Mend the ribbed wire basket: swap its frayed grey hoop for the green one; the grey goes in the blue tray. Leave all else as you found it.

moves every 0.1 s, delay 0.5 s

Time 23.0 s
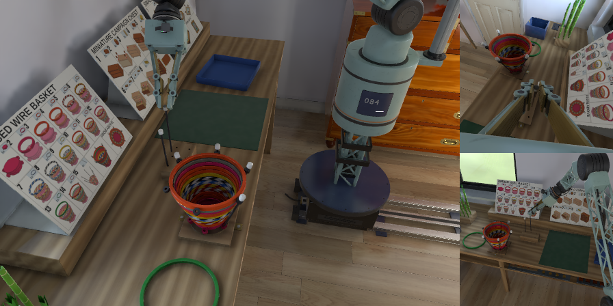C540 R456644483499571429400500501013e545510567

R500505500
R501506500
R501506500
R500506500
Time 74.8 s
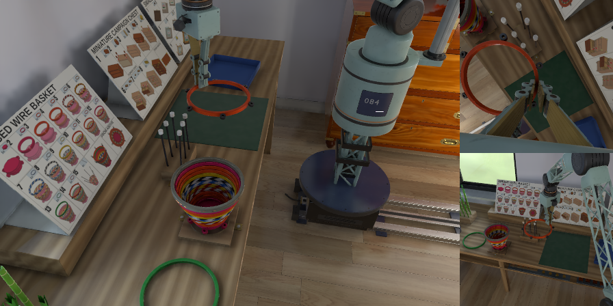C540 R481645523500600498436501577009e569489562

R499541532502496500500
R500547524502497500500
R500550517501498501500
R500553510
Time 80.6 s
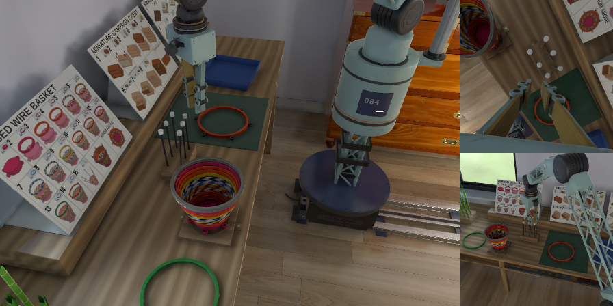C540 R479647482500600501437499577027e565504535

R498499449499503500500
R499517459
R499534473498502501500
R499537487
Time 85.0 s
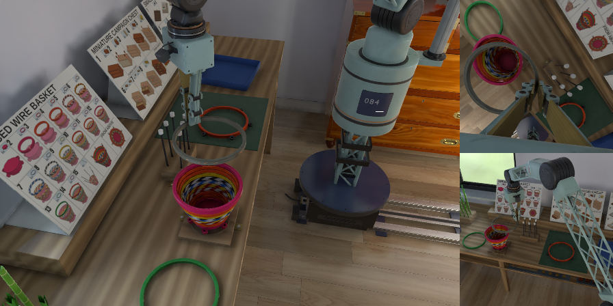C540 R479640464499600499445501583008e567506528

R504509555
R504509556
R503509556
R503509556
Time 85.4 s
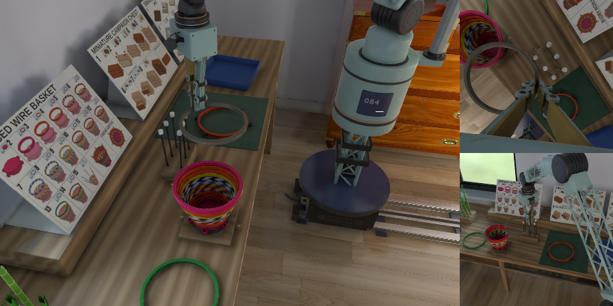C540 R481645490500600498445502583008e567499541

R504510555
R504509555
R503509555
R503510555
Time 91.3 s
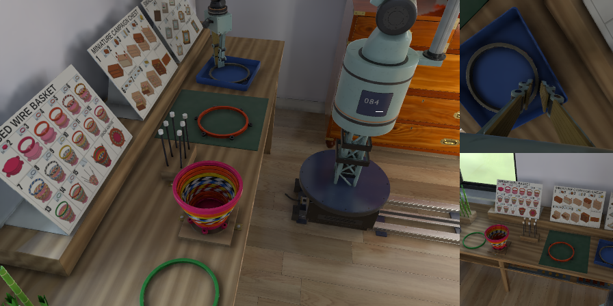C540 R491696660501600499445502584023e547510641

R500474453499494499500
R500485447499493499500
R500493445499492499500
R501496444499492499500
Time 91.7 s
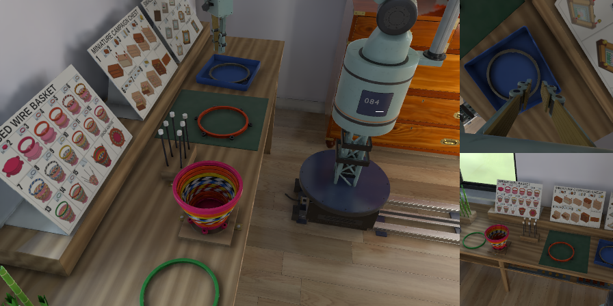C540 R491676655500600499443501582027e558497633

R501497444499493500500
R500497443498493500500
R501497444498493500500
R501497444498493500500
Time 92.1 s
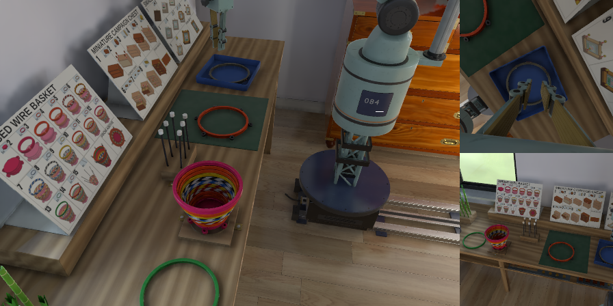C540 R491668634500600500435500576027e562491620

R501497444498492500500
R500497444498492500500
R501497444498493500500
R501497443498493500500
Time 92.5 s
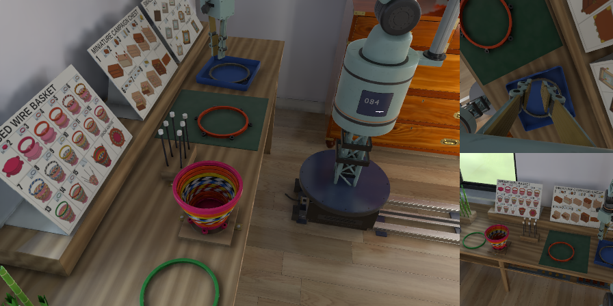C540 R491666611500600500428500569027e563488605

R501497444498493500500
R500497444498493500500
R501497444497492500500
R500497443497492500500
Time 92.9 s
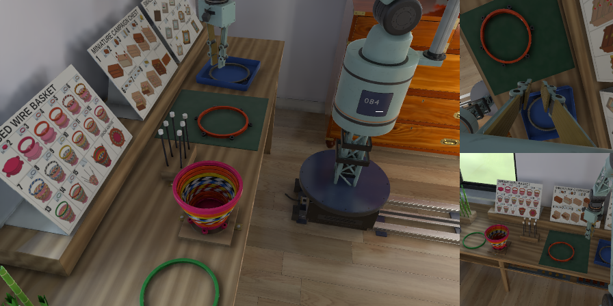C540 R492665587499600501420499561027e565487592

R500497444498493500500
R501497444498493500500
R501498444498492500500
R500497444498492500500
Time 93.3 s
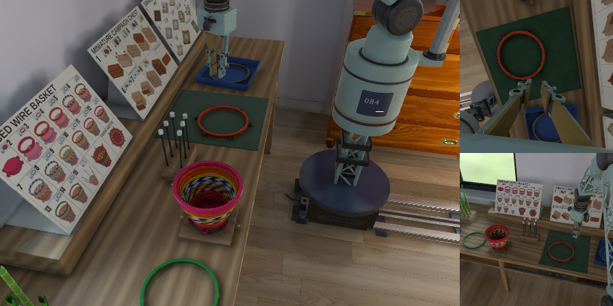C540 R492663560499600500414499550027e566487579

R501497444498493500500
R500497444498493501500
R500497444498493501500
R501498444498493500500
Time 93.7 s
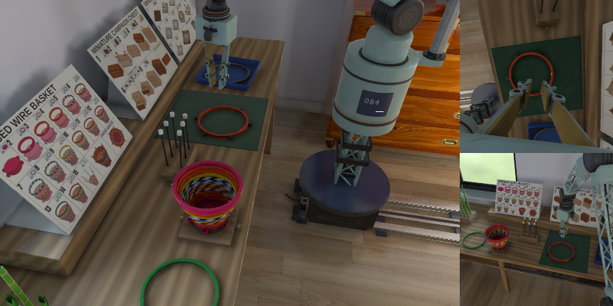C540 R493662540499600500409499542027e568489566

R500497444498492500500
R500497444498492501500
R500497444498493501500
R501497444498493500500
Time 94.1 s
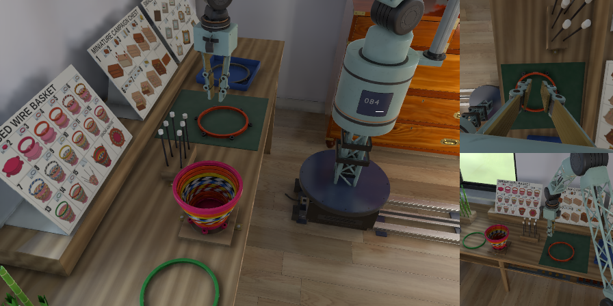C540 R493660516498600500405499532027e569492553

R500497444498492500500
R500498445498492501500
R500497445497493501500
R501497444497493501500
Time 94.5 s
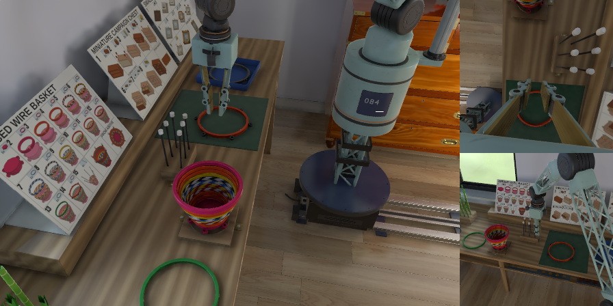C540 R493659493498600500402498522027e570497540

R500497444498493501500
R501497444498493501500
R500497444498493501500
R500497445498493501500
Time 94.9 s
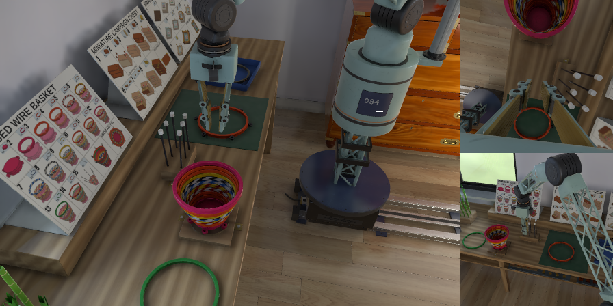C540 R494657469498600499401498511027e571503528

R500498444498493501500
R500498445498493501500
R500497444498492501500
R500498444498492501500
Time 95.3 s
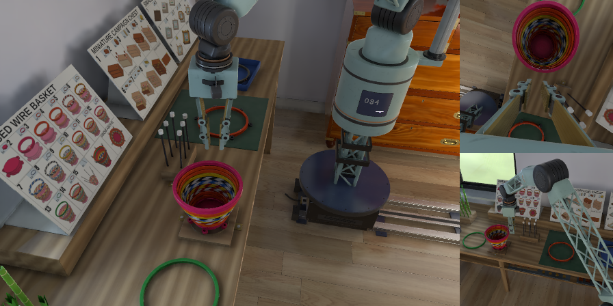C540 R494655446498600499400498500027e571511516

R500499444498493501500
R500501444498493501500
R500503445498493501500
R499510447498493501500
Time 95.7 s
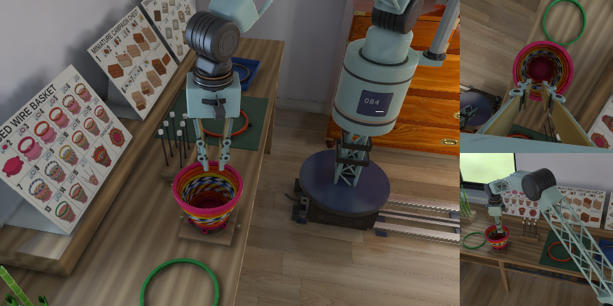C540 R495654422498600498401498489027e571523502

R499517450498493501500
R499528456498494501500
R500535462498495501500
R499544470498497501500
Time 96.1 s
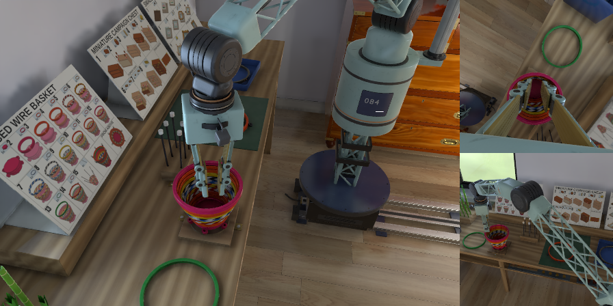C540 R495653396498600498403497478027e571541488

R498551479498498501500
R498555487
R498553493498499501500
R498545497
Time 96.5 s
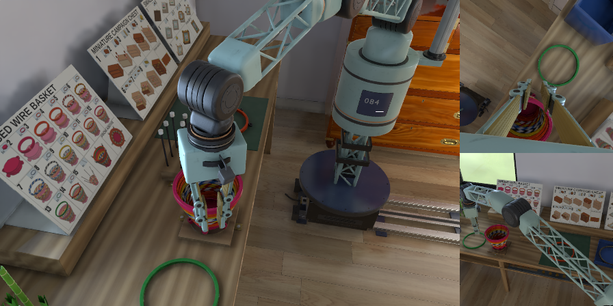C540 R496663380498600498405497470027e569568475

R497533499
R497517500
R498507500
hold
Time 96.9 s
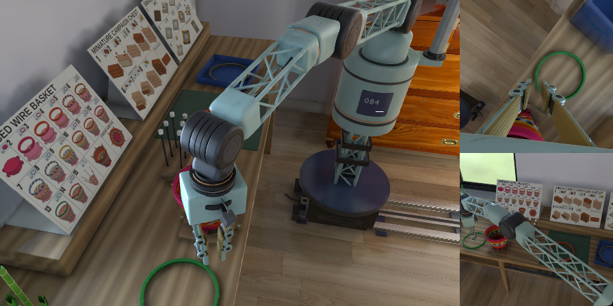C540 R496687373497600497405497468027e568587470

hold
R503506496
R505510492
R505515491
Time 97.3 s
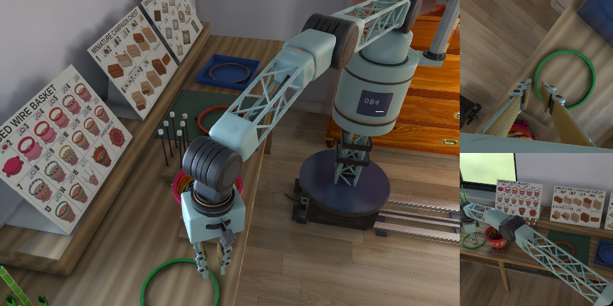C540 R495694373497600496405496468027e567590470

R502516494
R500515497
R499514499
hold
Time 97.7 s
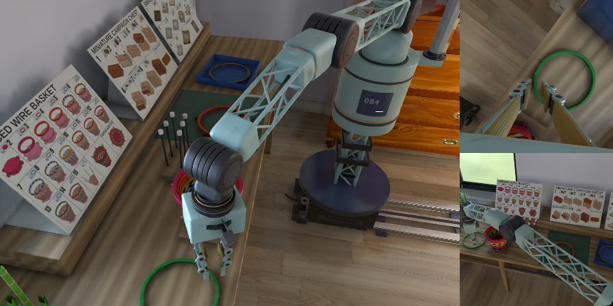C540 R497696371497600496405496468027e568592469

hold
R500500500
R500501500500500500473
hold
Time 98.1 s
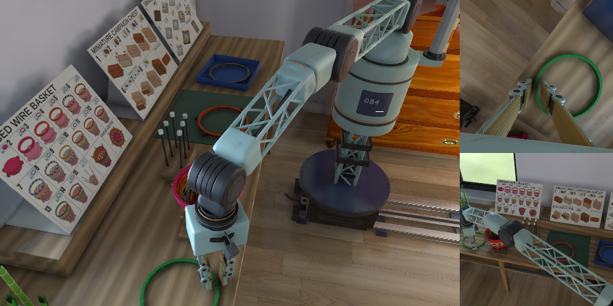C540 R497702370497600496405496468027e568599468

hold
hold
hold
hold
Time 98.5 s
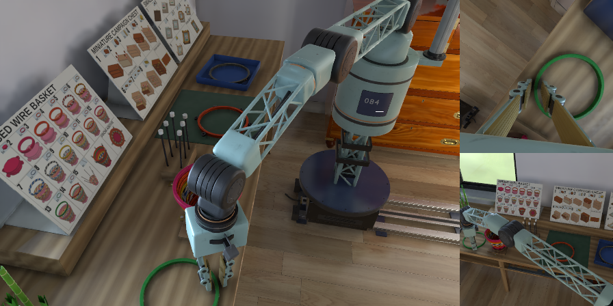C540 R497702370497600496405496468027e568599468

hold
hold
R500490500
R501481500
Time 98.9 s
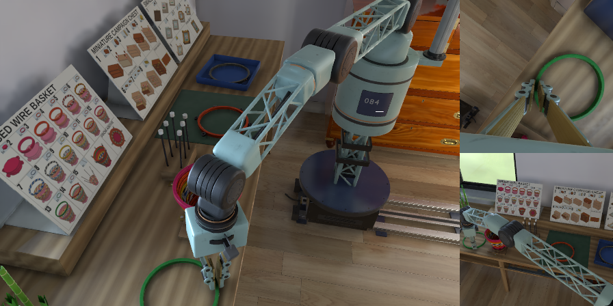C540 R497702370497600496405496468009e568599468

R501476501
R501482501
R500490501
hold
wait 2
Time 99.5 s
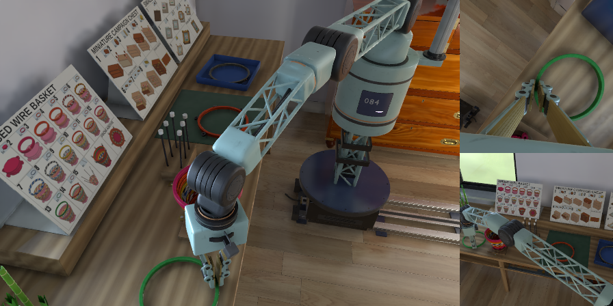C540 R497697370497600496405496468009e568594468

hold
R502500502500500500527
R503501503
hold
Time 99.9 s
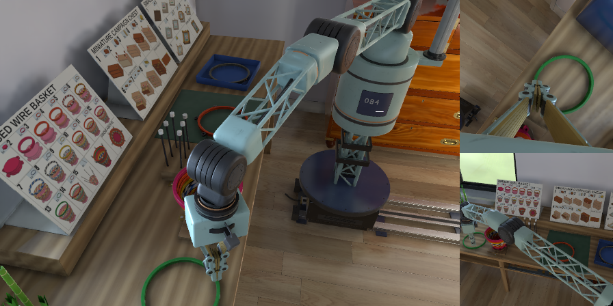C540 R497693370497600496405496468000e568593468

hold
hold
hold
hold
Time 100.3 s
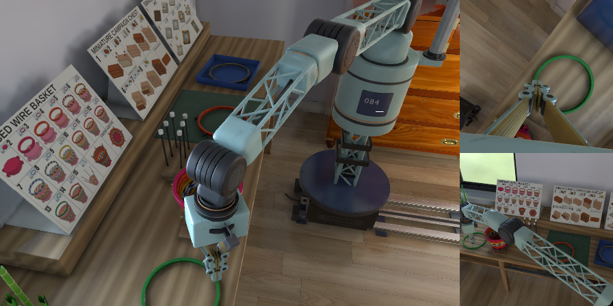C540 R498694371497600496405496468000e569590469

hold
hold
R500509500
R500518500
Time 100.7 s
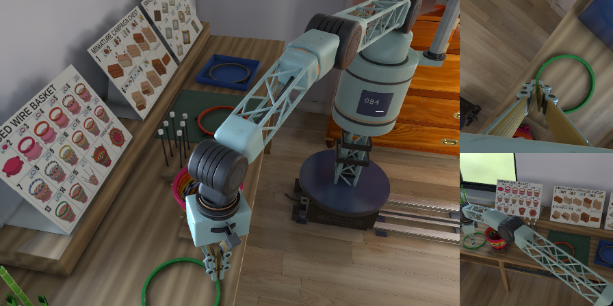C540 R498694371497600496405496468025e569590469

R500523499
R500518499
R500509499
R500504500
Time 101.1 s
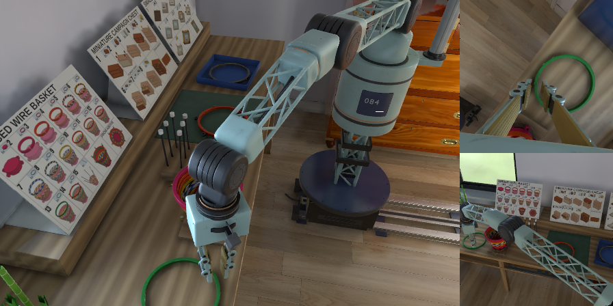C540 R498694371497600496405496468027e569590469

hold
R499500500500500500473
hold
hold
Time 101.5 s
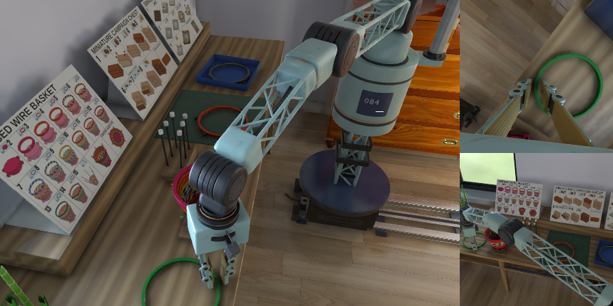C540 R498702371497600496405496468027e568595468

hold
hold
hold
hold
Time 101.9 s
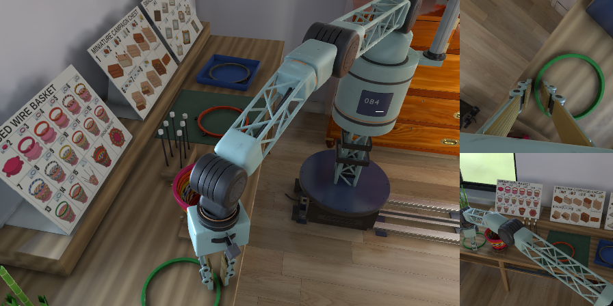C540 R498702371497600496405496468019e568596468

hold
R501490500
R501481501
R501476501
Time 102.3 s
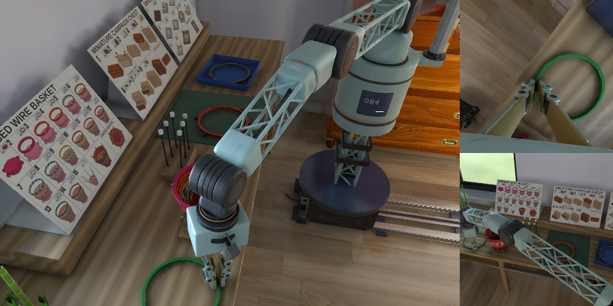C540 R498702371497600496405496468009e568596468

R500481501
R500489501
R500496500500500500500
hold
hold
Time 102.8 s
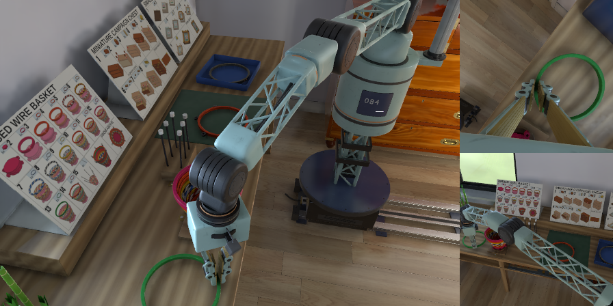C540 R498696371497600496405495468009e569590469

R500487500
R500474500
R500458501
R500452500
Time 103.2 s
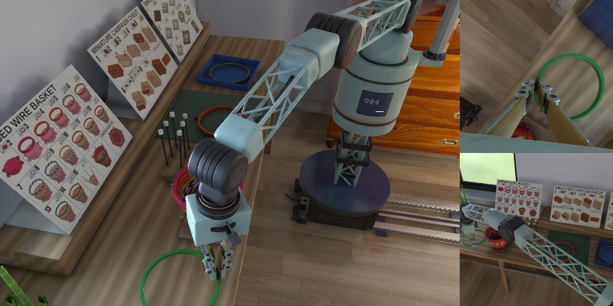C540 R498694371497600496405496468009e569590469

R502448503501502500500
R503447506500504500500
R505450512500508500500
R506454519501513499500
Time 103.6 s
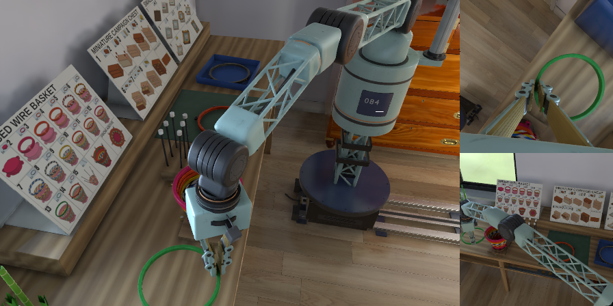C540 R498681371497600495405495468009e569583470

R508464523501516499500
R509473526501517499500
R510481527501517500500
R510487526501517500500
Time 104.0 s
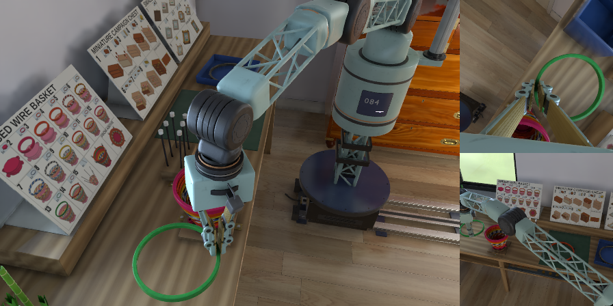C540 R499662374496600495404495474009e572568473

R510492526502518499500
R510494526502518499500
R510496526501518499500
R510498526501518500500
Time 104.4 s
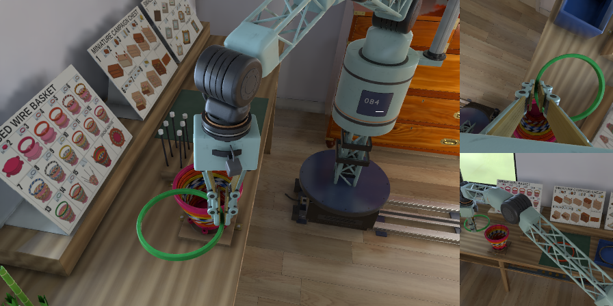C540 R502650384495600496400495499009e576546481

R509499526501518500500
R509502525501517500500
R507511520501513499500
R505520514502509499500
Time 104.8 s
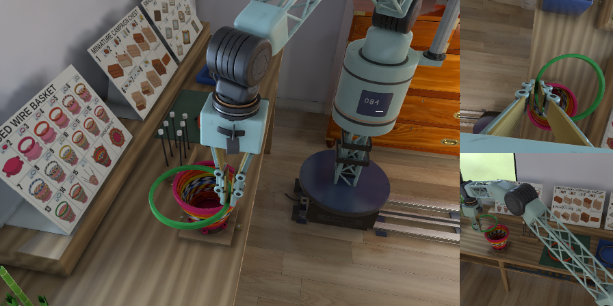C540 R507648395495600498403496526009e579532488

R502525507502505499500
R501520503
R500511500
hold
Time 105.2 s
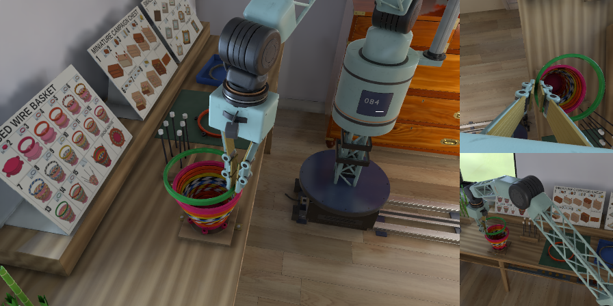C540 R510649405494600498412496548009e582523494

R500499500
hold
hold
R500502500
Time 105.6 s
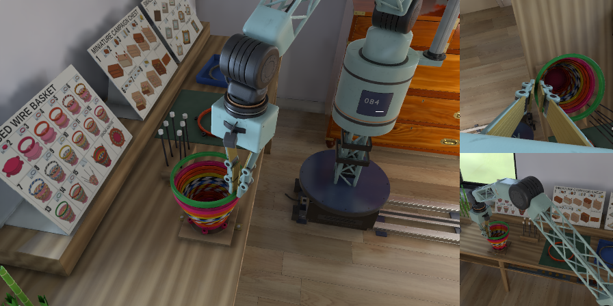C540 R511658407496600500415496552009e580526492

R500504501
R499505501
R499503500
R500503500
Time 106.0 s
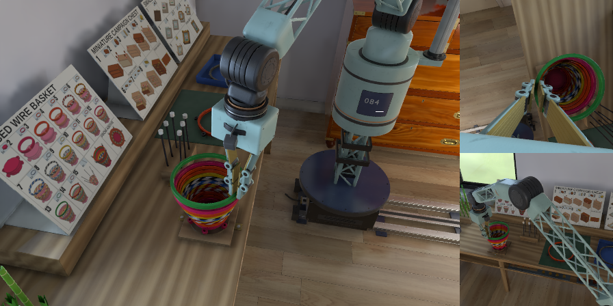C540 R511658407495600500415496552009e581525492

R500504500
R500505500
R500504500
R500503500
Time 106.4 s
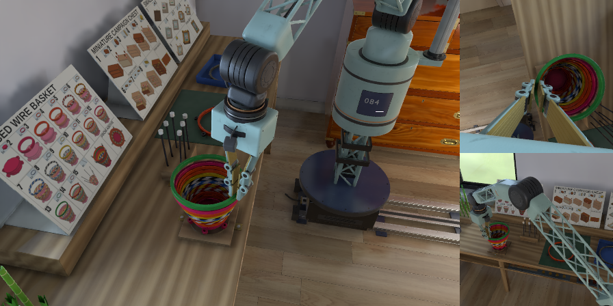C540 R511660407495600500415496552009e580526492

hold
hold
R500500500500500500518
hold
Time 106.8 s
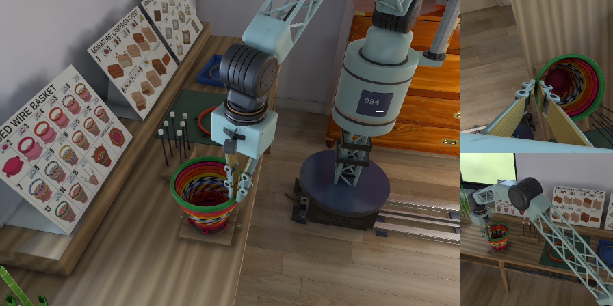C540 R511662407495600500415496552009e580527492

hold
hold
hold
hold
